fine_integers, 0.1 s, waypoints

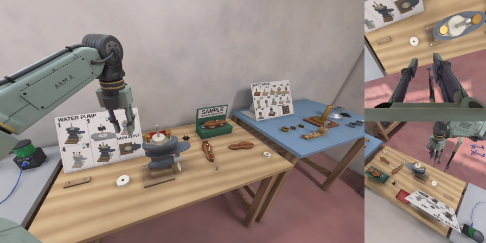R 685 79 1122, 9 1 -100, -21 -98 -3, 36. Base. Head -14 29. Camera 244 -22 1375, 85 -21 -49, -24 -97 0
68541,7909,112187,-31007,3380,-1407,3562,0,0,0,-2463,5117

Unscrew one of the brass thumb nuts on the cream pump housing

73162,3050,112657,-31029,4503,-518,3562,66,14,1,-2463,5117
